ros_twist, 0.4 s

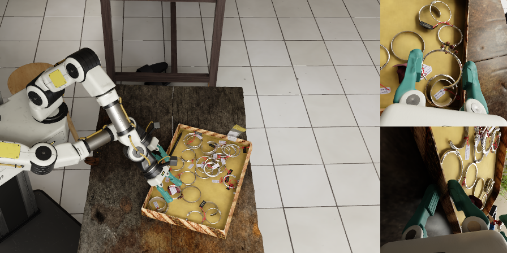R 445 374 24, 68 31 -67, 61 27 75, 11. L 602 252 93, 68 22 -70, 31 -95 0, 59. Camera 1279 -539 1487, -43 54 -72, 75 66 5

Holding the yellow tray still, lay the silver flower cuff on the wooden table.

right_twist: {linear: {x: 0.000, y: 0.000, z: 0.000}, angular: {x: 0.00, y: 0.00, z: 0.00}}
right_gripper: {position: 0.000}
left_twist: {linear: {x: -0.104, y: -0.211, z: -0.016}, angular: {x: 0.01, y: 0.01, z: 0.33}}
left_gripper: {position: 0.051}
